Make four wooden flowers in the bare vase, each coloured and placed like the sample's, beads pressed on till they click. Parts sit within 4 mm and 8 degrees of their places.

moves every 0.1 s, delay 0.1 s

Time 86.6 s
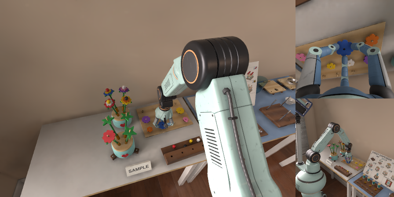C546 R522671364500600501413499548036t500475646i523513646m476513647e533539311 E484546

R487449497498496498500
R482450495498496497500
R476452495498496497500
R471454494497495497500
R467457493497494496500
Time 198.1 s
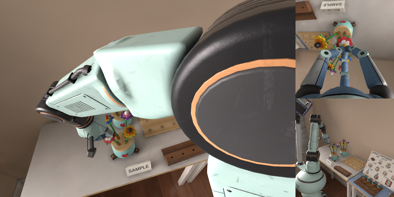C546 R459619317513596524405505530000t500492648i507503648m494503647e519517269 E484546

R502510502
hold
hold
R501503501t500506497i491496495m508496496
R500497499t500499498i498500497m501500498
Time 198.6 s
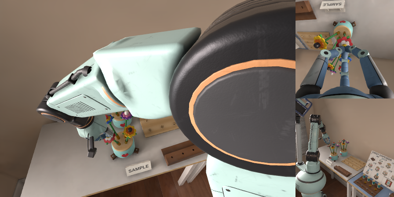C546 R459619317513596524405505530000t500492647i507504648m494503647e519517269 E484546

R500496499t500491499i506504499m493504499
Rt500489500i510506500m490506500
hold
R500501501
R500504501
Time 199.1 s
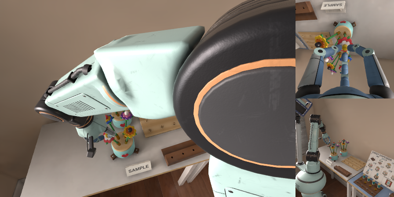C546 R459618317513596524405506530019t500482647i515509647m485509647e520516269 E484546

R501507502
R501508502
R501509503
R501506502
hold
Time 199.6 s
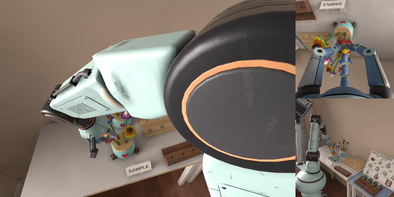C546 R460622318513596524405506530021t500481647i517509647m484509647e518517270 E484546

hold
Rt500506500i495497500m505497500
hold
Rt500506500i495497500m505497500
R500499500t500502499i498499499m503498499
R500498499t500505497i493496496m507496496
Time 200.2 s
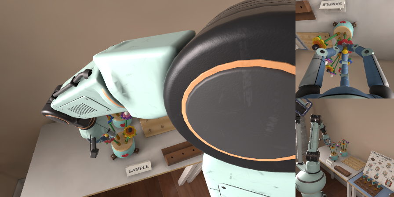C546 R460622318513596524405506530015t500485648i514508648m486508648e518517270 E484546

R499497499t500508495i489494493m511494493
R499497499t500510495i487493493m513493492
Rm512493493
hold
hold
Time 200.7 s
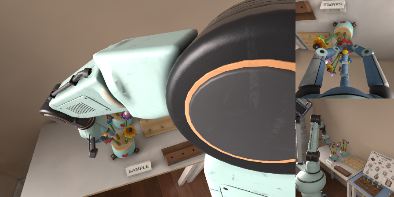C546 R460621317513596524405506530012t500486646i513507647m488507647e519517269 E484546

R500503501t500504498i494497497m506497497
R501505501t500501500i500499500m501500500
Rt500498500i502501500m498501500
Rt500496500i504502500m496502500
R500501500t500489500i509505500m491505500
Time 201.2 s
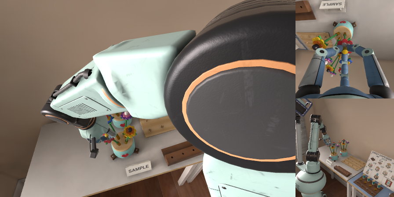C546 R460622318513596524405506530015t500485647i514508647m487508647e518517270 E484546

R499498499t500477499i520512499m480512499
R498490497t500482500i520512499m480512499
R499480496499500501500i511507500m488507500
R505469495497500502500t500498500i503502500m497502500
R513462496494500503500
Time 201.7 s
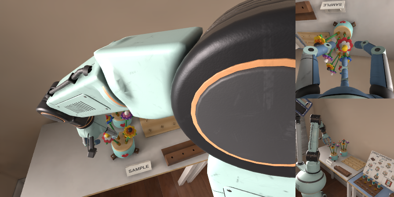C546 R460616316512597523405505530059t500464647i533519646m467519646e523515267 E484546

R524464500491500505500i498499500
R533470504489500505500
R540476505489500505500
R541482505490500505500
R535489503493500503500
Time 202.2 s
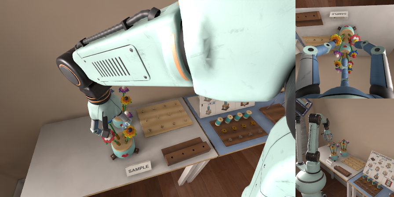C546 R473600316504600508404501529056t500464646i531518646m468518646e537511262 E484546

R525495502496500501500
R513498501498500500500
hold
R500500500
hold
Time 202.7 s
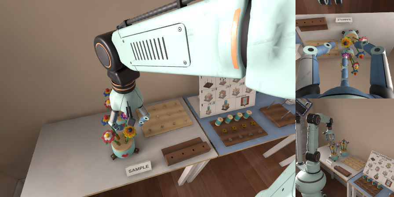C546 R485597317500600500404500529056t500464646i531518646m468518646e543509258 E484546

hold
hold
hold
hold
hold
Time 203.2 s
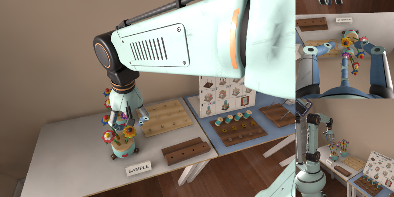C546 R485597317500600500404500529056t500464646i531518646m468518646e543509258 E484546

hold
hold
hold
hold
hold
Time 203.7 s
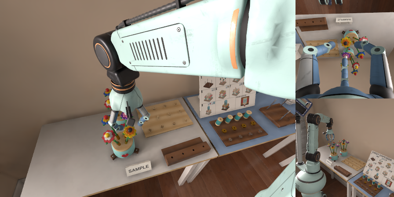C546 R485597317500600500404500529056t500464646i531518646m468518646e543509258 E484546

done
